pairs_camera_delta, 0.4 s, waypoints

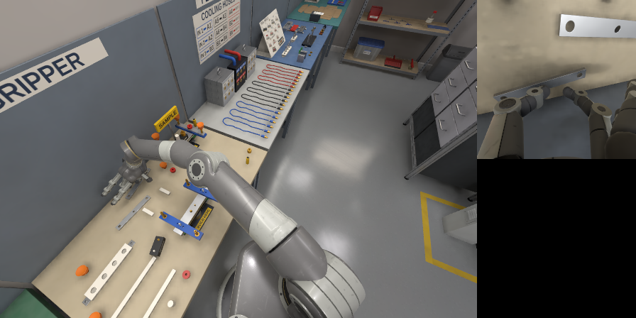R -529 122 953, -40 59 70, -48 51 -71, 23, tips 0 -24 175, 30 125 157, 0 22 178, -30 125 157. Base. Camera 1725, 0 -59 -80

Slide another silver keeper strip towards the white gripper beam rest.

position x=+7 y=+3 z=+0 rotation rx=-0.1 ry=-0.3 rz=-0.5 grip=+1 thumb thumb_x=+0 thumb_y=-1 thumb_z=+1 index index_x=+0 index_y=+0 index_z=+0 middle middle_x=+0 middle_y=+0 middle_z=+0 ring ring_x=+0 ring_y=+1 ring_z=-1 | base forward=+0 left=+0 turn_left=+0.0
